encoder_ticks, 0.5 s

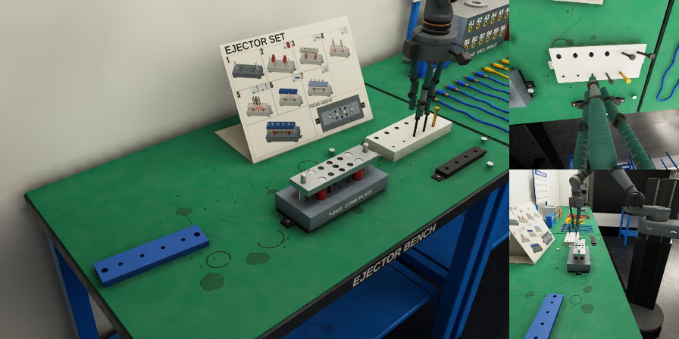R joints 61 21 34 96 -16 58 -78, 185 -524 116, 0 0 -100, -34 -94 0, 26. Torso joints 761. Base. Camera 790 575 722, -13 -82 -56, -99 16 0
2745,2290,2437,3145,1869,2706,1161,26,761,0,0,2048

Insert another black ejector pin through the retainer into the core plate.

2740,2298,2465,3156,1883,2660,1173,0,761,0,0,2048
